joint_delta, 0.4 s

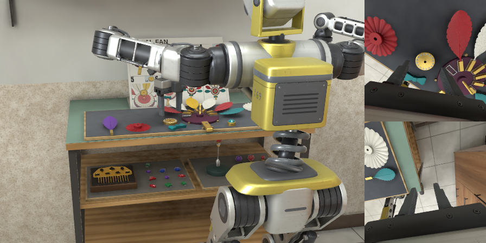R joints 103 71 -93 104 96 -98 34, 413 -355 163, 0 0 -100, 0 -100 0, 38. L joints 100 49 -110 107 -87 76 85, 431 212 62, 1 -1 -100, 48 -88 1, 70. Torso joints 373. Base. Camera -1064 510 561, 92 -21 -34, -22 -98 1

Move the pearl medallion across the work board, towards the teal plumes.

L461488486482469471502500 B500500500
